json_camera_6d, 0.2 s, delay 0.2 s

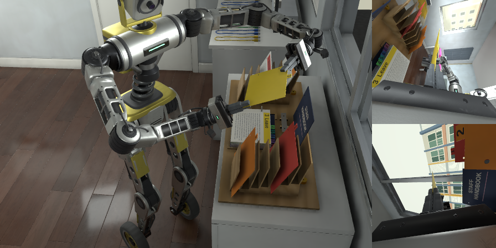R 208 -67 1365, 89 -28 -37, 44 76 47, 0. L 354 -193 1430, -64 64 -42, -44 -76 -48, 1. Base. Camera 1894, -5 -78 -62
{"right": {"position": [0.208, -0.067, 1.365], "rotation": [-0.153, 0.583, -0.798, 0.439, 0.764, 0.473], "gripper": 0.000}, "left": {"position": [0.354, -0.193, 1.430], "rotation": [0.626, 0.119, -0.771, -0.441, -0.761, -0.476], "gripper": 0.001}, "base": [0.000, 0.000, 0.000]}

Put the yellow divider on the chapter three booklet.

{"right": {"position": [0.207, -0.066, 1.367], "rotation": [-0.153, 0.583, -0.798, 0.439, 0.763, 0.474], "gripper": 0.000}, "left": {"position": [0.354, -0.193, 1.431], "rotation": [0.626, 0.119, -0.770, -0.439, -0.763, -0.474], "gripper": 0.017}, "base": [0.000, 0.000, 0.000]}
